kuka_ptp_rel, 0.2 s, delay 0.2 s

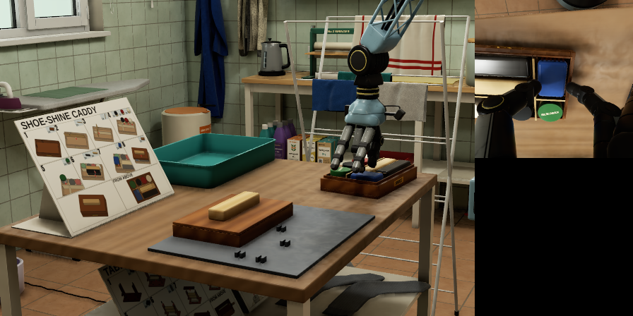R joints 32 27 11 119 -9 35 -103, 575 -225 948, 0 0 -100, 5 100 0, 40, tips 0 -33 176, 30 125 157, 0 30 178, -30 125 157. Torso joints 517. Base. Camera -200 1604 1408, 53 -82 -22, -84 -54 -2

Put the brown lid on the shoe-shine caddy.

PTP_REL {A1 -0.18, A2 -0.98, A3 0.28, A4 -0.09, A5 0.27, A6 1.03, A7 0.20}
GRIP(43.7)
SET_thumb({thumb_x 0.0, thumb_y -4.0, thumb_z 0.4})
SET_middle({middle_x 0.0, middle_y 2.7, middle_z -0.2})
